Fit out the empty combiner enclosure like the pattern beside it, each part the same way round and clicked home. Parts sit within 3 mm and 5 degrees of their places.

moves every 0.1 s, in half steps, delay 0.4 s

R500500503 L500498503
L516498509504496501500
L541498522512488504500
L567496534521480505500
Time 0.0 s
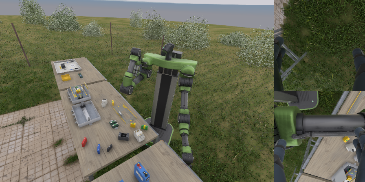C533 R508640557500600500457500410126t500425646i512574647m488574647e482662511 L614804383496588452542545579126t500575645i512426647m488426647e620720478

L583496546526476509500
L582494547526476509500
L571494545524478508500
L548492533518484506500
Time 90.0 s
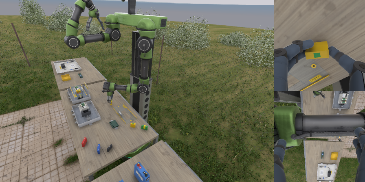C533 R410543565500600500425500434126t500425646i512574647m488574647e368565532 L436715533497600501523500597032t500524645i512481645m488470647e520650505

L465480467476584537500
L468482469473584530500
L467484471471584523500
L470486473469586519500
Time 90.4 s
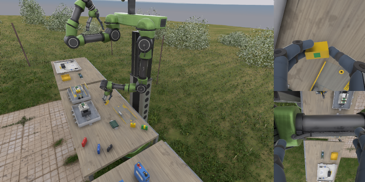C533 R410543565500600500425500434126t500425646i512574647m488574647e368565532 L428711526476597501564515575032t500524645i512481645m488470647e516650505

L470486473467586515500
L470486476467586511500
L472486474465586507500
L472486474464586501500
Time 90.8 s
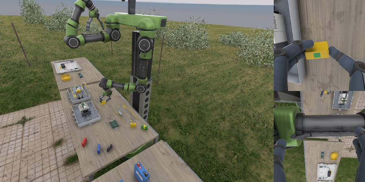C533 R410543565500600500425500434126t500425646i512574647m488574647e368565532 L422708520460592503587536533032t500524645i512481645m488470647e515650505

L470486476464586498500
L469486475464586496500
L469486475463586493500
L466484472464586488500
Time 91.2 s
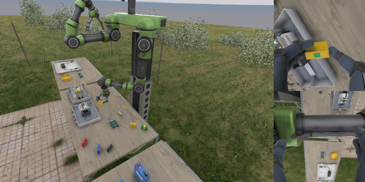C533 R410543565500600500425500434126t500425646i512574647m488574647e368565532 L416706516457590506588544480032t500524645i512481645m488470647e511650506

L464484471466586482500
L461484469468584476500
L459484468468584472500
L456484465472584470500
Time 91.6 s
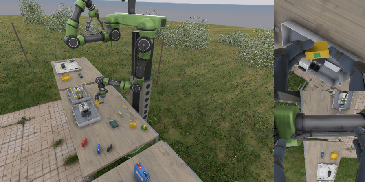C533 R410543565500600500425500434126t500425646i512574647m488574647e368565532 L410703511464593508563530428032t500524645i512481645m488470647e504650507

L453484463476584468500
L452484460483586473500
L455486460487588478500
L457486461493592485500
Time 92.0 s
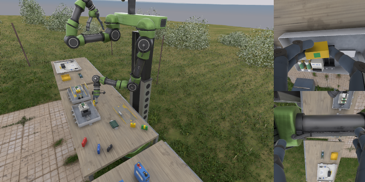C533 R410543565500600500425500434126t500425646i512574647m488574647e368565532 L404701506479598505528511405032t500524645i512481645m488470647e497648508

L460488463496594492500
L462490465498594496500
L463494466497594500500
L465498467499590502500
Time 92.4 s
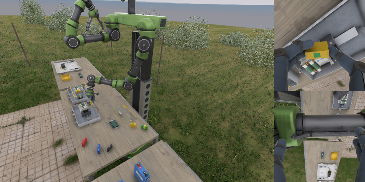C533 R410543565500600500425500434126t500425646i512574647m488574647e368565532 L396699500497600501479500402032t500524645i512481645m488470647e488646508

L466504468500586503500t500493499m500514497
L470516473500574503500
L478532479499556502500
L489536487499534502500t500493498i500499500m500512497
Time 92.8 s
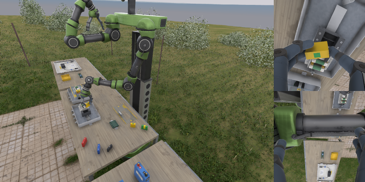C533 R410543565500600500425500434126t500425646i512574647m488574647e368564532 L389698494501600501432501427032t500524645i512481645m488470647e487646506

L498524493t500494498m500510497
L501510498500506503500t500495499i500498501m500510498
hold
Lt500493498m500512497
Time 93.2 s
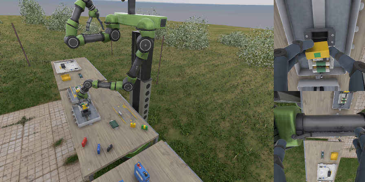C533 R410543565500600500425500434126t500425646i512574647m488574647e368564532 L384701490500600500408501460032t500525645i512481645m488470647e486645503

Li500500499
Li500501499m500513497
L500502503
L498506506500502497500t500492498i500502500m500514497
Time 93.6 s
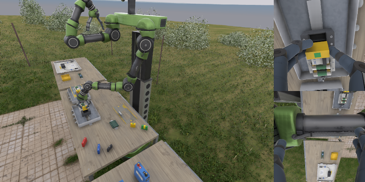C533 R410543565500600500425500434126t500425646i512574647m488574647e368564532 L383704489499600500407500464033t500526645i512480645m488470647e486645503

L497508508501504496500t500491498
L498510506
L499512504
L500512503t500493498m500512497
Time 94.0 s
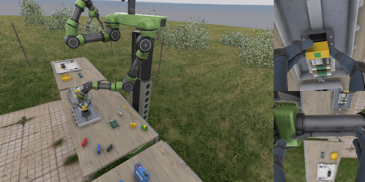C533 R410543565500600500425500434126t500425646i512574647m488574647e368564532 L383704489499600500407500464033t500525645i512480645m488470647e487645503

L502512501t500494499i500499501m500511498
L502512501t500495499i500498501
L502514501m500510498
L502512501t500495499i500498500
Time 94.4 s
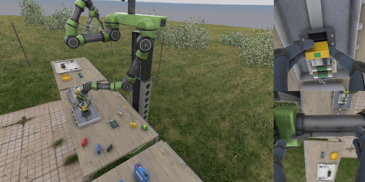C533 R410543565500600500425500434126t500425646i512574647m488574647e368564532 L382706490502600501406502466032t500525645i512482645m488470647e485645503

L503514500t500496499m500509498
L504514501i500498500
L504510501m500510498
Lt500494499i500501500m500511498
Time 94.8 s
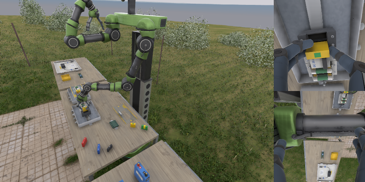C533 R410543565500600500425500434126t500425646i512574647m488574647e368564532 L382709491501600501406502466033t500525645i512480646m488470647e484645503

Lt500492498m500512497
L503500500i500502499
hold
Lt500493498m500511498
